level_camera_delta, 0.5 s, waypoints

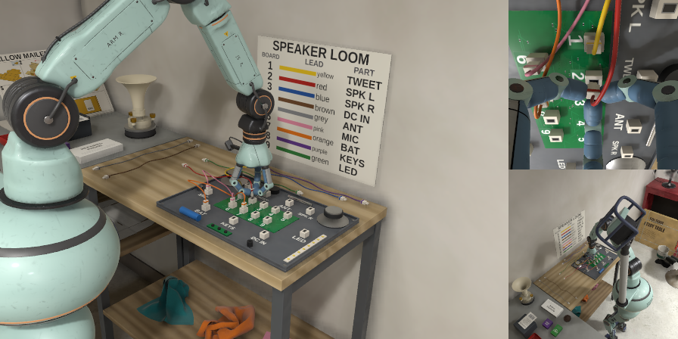R 9 567 1170, 0 100 0, 95 0 31, 8, tips 0 -14 133, 10 9 133, -8 4 131. Base. Camera 603, 1 39 92, 100 -2 0

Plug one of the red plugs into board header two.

R502504499502490504492t500506496i494493495m504498497 B500500500
